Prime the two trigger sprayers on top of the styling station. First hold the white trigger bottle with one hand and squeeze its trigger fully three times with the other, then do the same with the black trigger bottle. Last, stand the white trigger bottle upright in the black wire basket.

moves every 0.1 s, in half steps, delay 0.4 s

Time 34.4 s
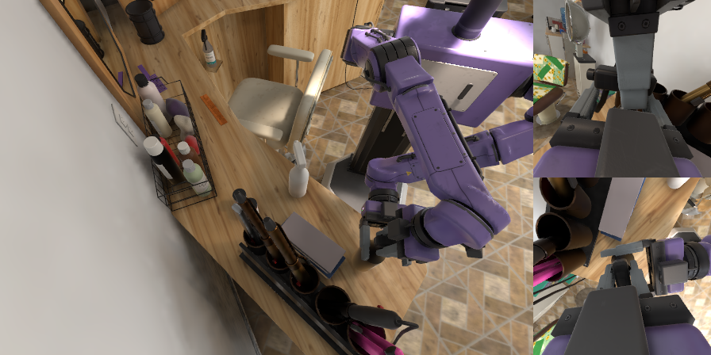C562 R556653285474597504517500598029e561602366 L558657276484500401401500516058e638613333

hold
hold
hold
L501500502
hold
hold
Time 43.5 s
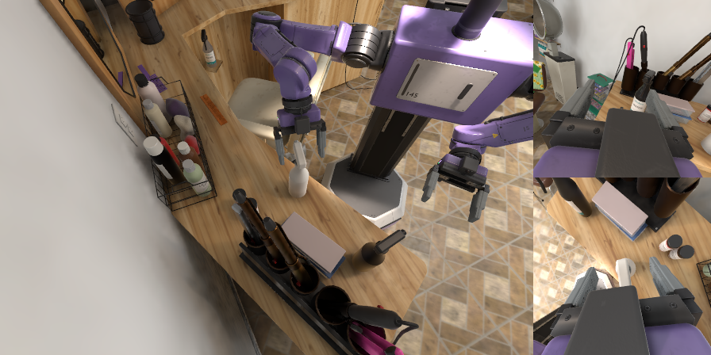C562 R516653341509587451402500482094e494633446 L597652304450500413413500550094e676588335

R500512500
R500514500
R500514500
R502514501
R501514502
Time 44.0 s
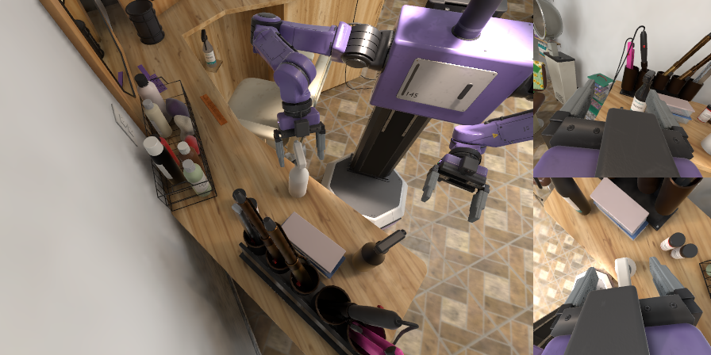C562 R516656341509587451402500482094e494635446 L597652304450500413413500550094e676588335

R501514502
R500514500
R500510500
R500506500
hold
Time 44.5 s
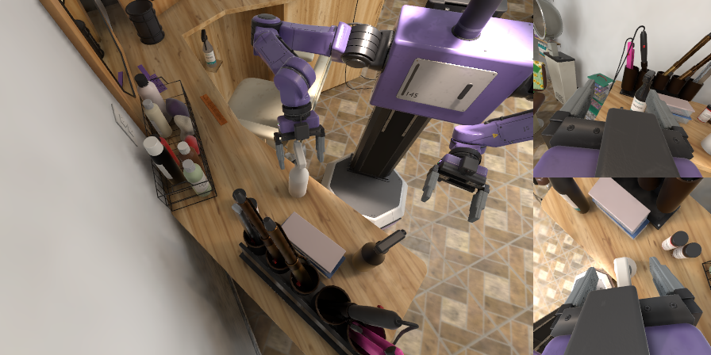C562 R516659342509587451402500483094e494636447 L597652304450500413413500550094e676588335

hold
R502500501
hold
R500500500500502500460
R500500500500502500460
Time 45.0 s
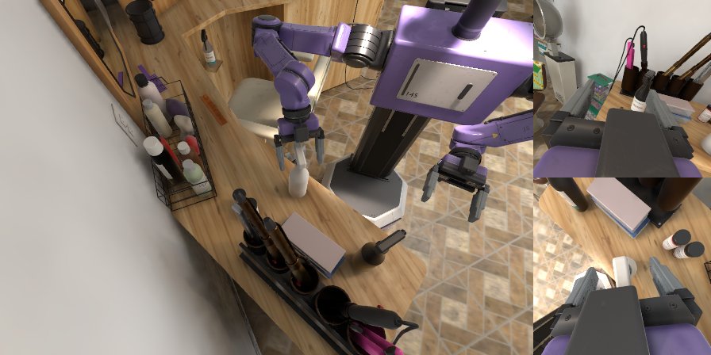C562 R516661342509587451402500482094e494637447 L597652304450500413413500550094e676588335

R500500500500500500460
R500500500500500500460
R500500500500500500460
R500500500500500500490
R498490501500500500490
R495470505500500500490
R484442514499504502500
